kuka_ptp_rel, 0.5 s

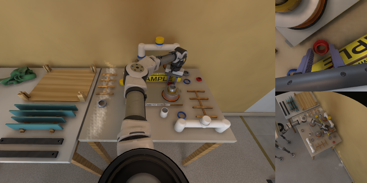R joints -15 91 101 59 -96 -82 -28, 878 -159 833, -1 1 -100, 27 96 0, 39. Torso joints 631. Base. Camera 248 9 1420, 66 8 -75, 11 -99 0

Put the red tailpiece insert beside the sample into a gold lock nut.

PTP_REL {A1 0.60, A2 -0.39, A3 1.71, A4 -0.88, A5 -0.74, A6 1.45, A7 0.16}
GRIP(25.6)
SET_torso({t1 3.2})
